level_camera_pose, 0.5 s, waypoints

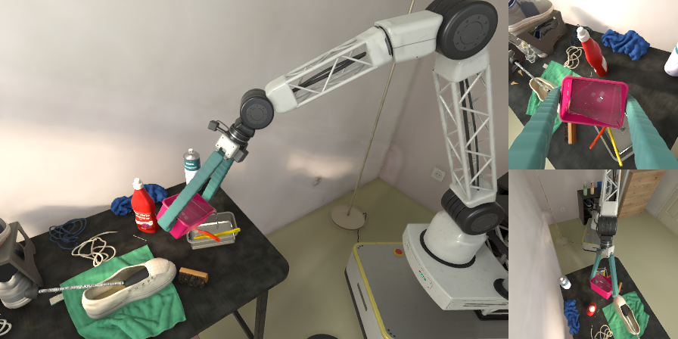R -196 711 705, -52 84 -13, 41 38 83, 163. Camera 838, 2 60 80, 100 -3 0
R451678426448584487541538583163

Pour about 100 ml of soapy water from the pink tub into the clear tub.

R452677426446583487540539582159
